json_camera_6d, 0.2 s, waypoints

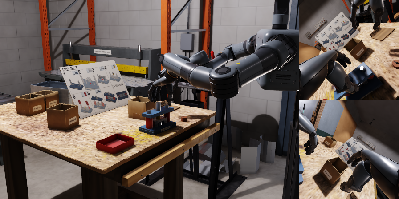R 92 -82 1639, -38 89 24, -91 -41 6, 63, tips 16 7 124, 27 86 125, 6 86 124, -13 40 67. L 61 5 1471, -3 96 27, 72 21 -66, 66, tips 17 -5 124, 27 -87 125, 6 -87 125, -16 -87 121. Base. Camera 499, 0 -97 -24
{"right": {"position": [0.092, -0.082, 1.639], "rotation": [-0.155, 0.193, -0.969, -0.910, -0.409, 0.064], "gripper": 0.063, "thumb": [0.016, 0.007, 0.124], "index": [0.027, 0.086, 0.125], "middle": [0.006, 0.086, 0.124], "ring": [-0.013, 0.040, 0.067]}, "left": {"position": [0.061, 0.005, 1.471], "rotation": [0.696, -0.168, 0.698, 0.717, 0.209, -0.665], "gripper": 0.066, "thumb": [0.017, -0.005, 0.124], "index": [0.027, -0.087, 0.125], "middle": [0.006, -0.087, 0.125], "ring": [-0.016, -0.087, 0.121]}, "base": [0.000, 0.000, 0.000]}

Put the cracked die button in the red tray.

{"right": {"position": [0.093, -0.082, 1.639], "rotation": [-0.155, 0.193, -0.969, -0.910, -0.410, 0.064], "gripper": 0.062, "thumb": [0.016, 0.007, 0.124], "index": [0.027, 0.086, 0.125], "middle": [0.006, 0.086, 0.124], "ring": [-0.013, 0.041, 0.066]}, "left": {"position": [0.098, -0.001, 1.498], "rotation": [0.696, -0.175, 0.696, 0.716, 0.250, -0.652], "gripper": 0.066, "thumb": [0.017, -0.005, 0.124], "index": [0.028, -0.088, 0.125], "middle": [0.006, -0.088, 0.125], "ring": [-0.016, -0.087, 0.121]}, "base": [0.000, 0.000, 0.000]}
